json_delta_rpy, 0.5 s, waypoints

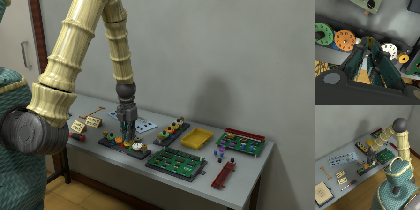R 523 -236 72, 1 0 -100, -13 -99 0, 11. Base. Camera -483 -908 715, 82 43 -38, 46 -89 0

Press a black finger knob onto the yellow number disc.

{"arm": {"position": {"x": 0.1, "y": 0.2, "z": -11.8}, "rotation": {"roll": 0.2, "pitch": -0.1, "yaw": 0.5}, "grip": 0.06}, "base": {"forward": 0.6, "left": 0.0, "turn_left": 0.0}}
